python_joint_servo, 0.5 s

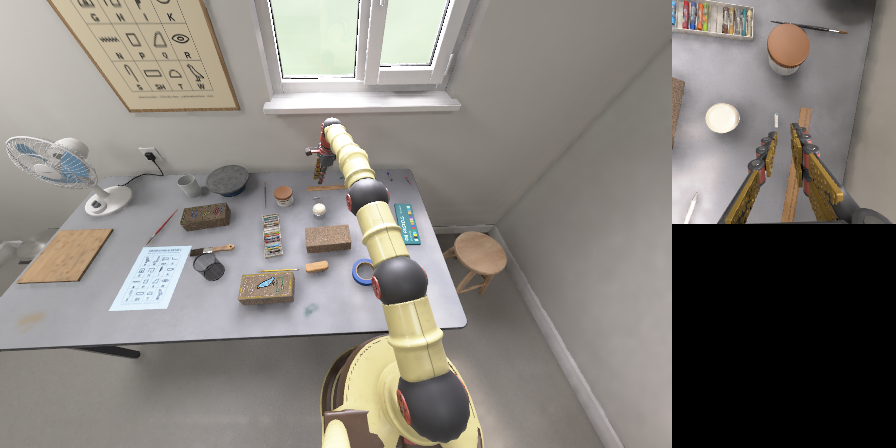R joints -11 67 5 28 13 72 82, 893 227 136, 9 23 -97, 96 25 15, 22. Torso joints 136. Base. Head -3 53. Camera 56 190 879, 60 -3 -80, -5 -100 0
arm.servo_j([-0.190, 1.170, 0.083, 0.497, 0.225, 1.256, 1.434])
arm.gripper.move(0.022)
torso.move(0.136)
base.move(0.000, 0.000, 0.000)
head.move(-0.050, 0.921)

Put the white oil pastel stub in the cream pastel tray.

arm.servo_j([-0.190, 1.164, 0.086, 0.497, 0.225, 1.258, 1.434])
torso.move(0.092)
